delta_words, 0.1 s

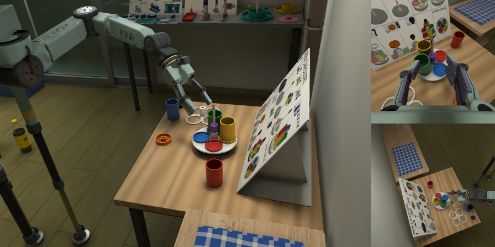R 5 523 887, 51 63 -58, -76 1 -65, 60. Camera 662, -4 56 83, 100 7 0

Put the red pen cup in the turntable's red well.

R left 13 down 7 near 41 ccw 5 open 2
